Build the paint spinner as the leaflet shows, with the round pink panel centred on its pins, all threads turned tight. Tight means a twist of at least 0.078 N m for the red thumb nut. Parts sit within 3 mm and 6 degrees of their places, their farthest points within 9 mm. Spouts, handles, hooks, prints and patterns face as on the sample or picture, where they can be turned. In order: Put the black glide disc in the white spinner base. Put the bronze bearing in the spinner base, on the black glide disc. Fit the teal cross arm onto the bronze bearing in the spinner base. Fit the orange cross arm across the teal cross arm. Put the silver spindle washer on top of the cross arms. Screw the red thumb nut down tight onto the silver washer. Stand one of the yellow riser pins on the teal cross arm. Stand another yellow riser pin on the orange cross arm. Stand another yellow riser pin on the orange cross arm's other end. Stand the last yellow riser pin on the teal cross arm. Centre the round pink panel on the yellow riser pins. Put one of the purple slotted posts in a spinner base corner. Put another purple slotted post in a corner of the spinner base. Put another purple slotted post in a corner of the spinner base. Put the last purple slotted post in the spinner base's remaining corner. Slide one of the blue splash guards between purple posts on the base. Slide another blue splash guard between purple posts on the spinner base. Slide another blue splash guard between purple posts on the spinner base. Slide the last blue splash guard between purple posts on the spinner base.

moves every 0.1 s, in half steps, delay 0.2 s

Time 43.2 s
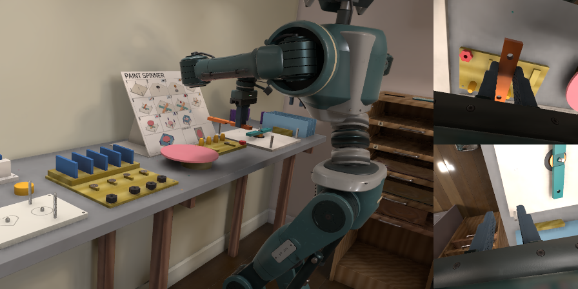C514 R586553650499600499418500557033e661503647 L528569600499600501441500419022e486520539

B501473499
B501470500
B501467500
B501465499
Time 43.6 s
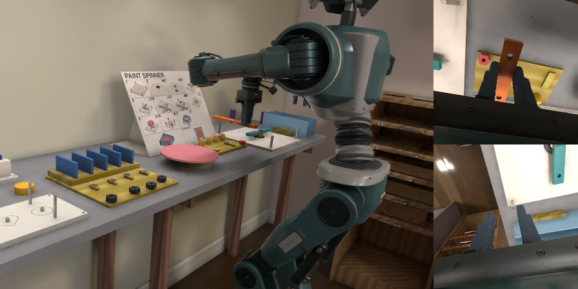C514 R592553660499600499418500557033e668503657 L534569610499600501441500419022e492520549

B501463499
B501463500
B501463500
B501464499
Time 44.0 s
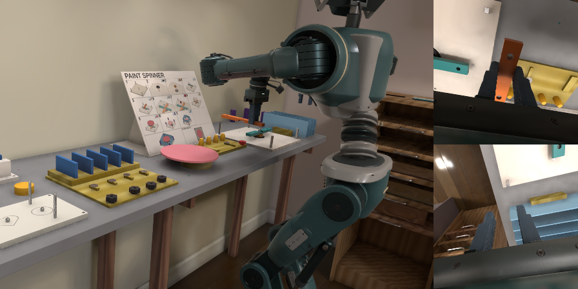C514 R601553673499600499418500557033e677503670 L543569623499600501441500419022e501520562

B501465499
B501467500
B501469500
B501471500
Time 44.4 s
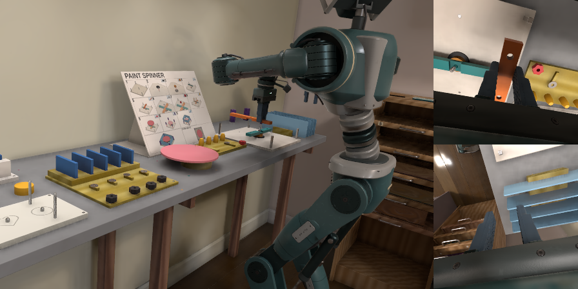C514 R610553686499600499418500557033e686503683 L552569636499600501441500419022e510520575

B501474499
B501478499
B500483500
B500487500
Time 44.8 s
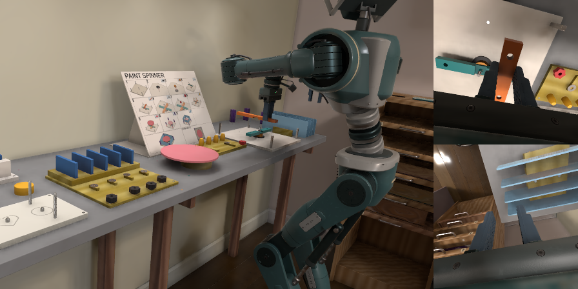C514 R617553696499600499418500558033e692503692 L559569646499600501441500419022e516520585

B500492500
hold
hold
hold
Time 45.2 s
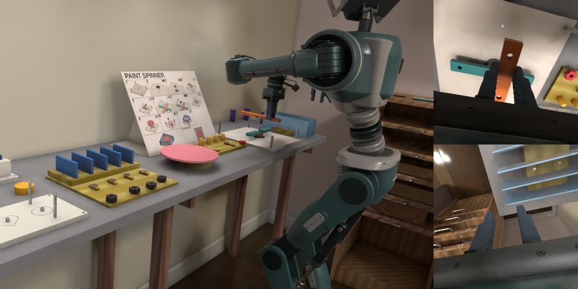C514 R620554700499600499418500558033e695503695 L562569651499600501441500419022e518520588

hold
hold
L498518498
L495538494
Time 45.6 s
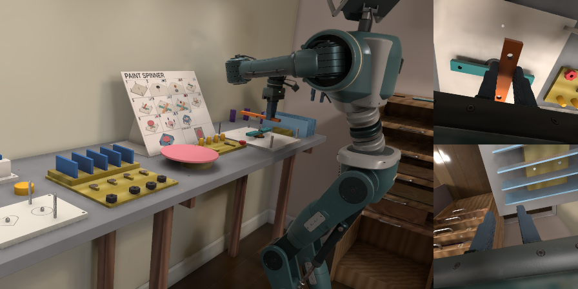C514 R619553700499600499418500558033e695503695 L561569650499600501441500419022e518520588

L493546495
L496542498500498500500
L498526500
L500508500
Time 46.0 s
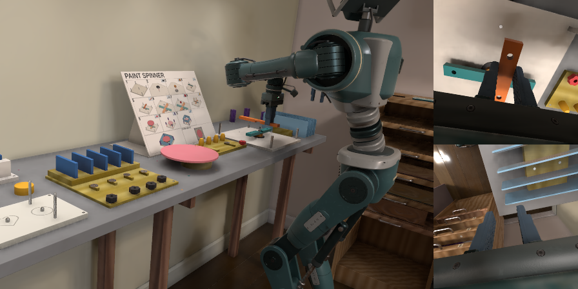C514 R619553700499600499418500558033e695503695 L561577649499600501441500419022e518524586

hold
hold
L507500509
L512498519
